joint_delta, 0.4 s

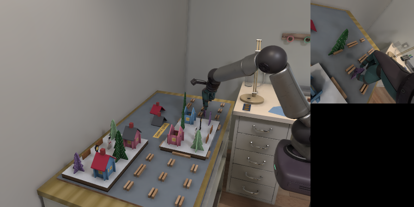R joints -24 34 -59 100 8 32 39, 524 -242 69, 0 1 -100, 39 -92 -1, 12, tips 15 26 125, 15 62 126, 6 43 74, -10 40 66, -21 39 60. Torso joints 541. Base. Camera 282 1044 631, 36 -85 -39, -92 -39 0

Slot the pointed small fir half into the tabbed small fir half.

R491470492495483512478488t501514496i502488495m500500495r500500495l501501496
